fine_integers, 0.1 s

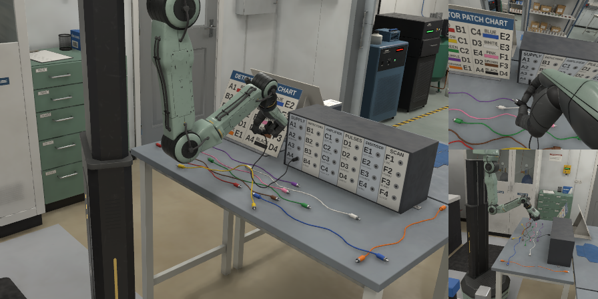R 465 220 180, -25 37 -89, 96 18 -19, 0, tips 22 41 128, 25 67 131, 8 54 76, -13 52 67. Base. Camera -266 -1411 831, 32 87 -37, 95 -32 4
46523,21971,18015,-17554,-20353,-1670,33,2194,4150,12837,2452,6748,13060,823,5438,7587,-1347,5196,6725,0,0,0

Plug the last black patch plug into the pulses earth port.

50867,18025,18540,-19689,-18397,-2086,0,2370,4841,12543,2585,5961,12641,823,5383,7640,-1345,5178,6761,13,1,-4
